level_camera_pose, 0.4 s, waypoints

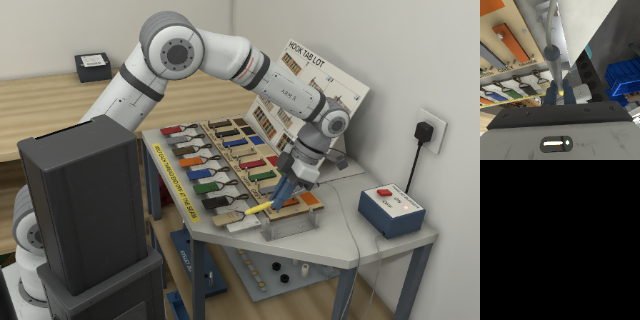R 102 645 859, -44 89 -14, 23 -4 -97, 12. Base. Camera 1533, 2 53 85, 100 -3 0
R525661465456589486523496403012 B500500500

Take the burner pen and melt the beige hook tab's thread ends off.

R518657465496600499498499400000
